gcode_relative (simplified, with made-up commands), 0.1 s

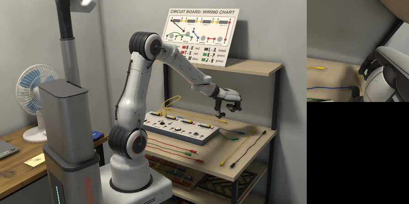R 719 67 862, 26 4 -96, 93 -26 25, 23, tips 24 36 155, 24 98 157, 9 62 105, -14 57 94, -30 55 84. Camera -537 -967 1519, 56 75 -34, 79 -61 -5

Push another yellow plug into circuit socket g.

G91 G1 X7.8 Y9.7 Z-0.3 A2.0 B-0.6 C-5.1 S22.7
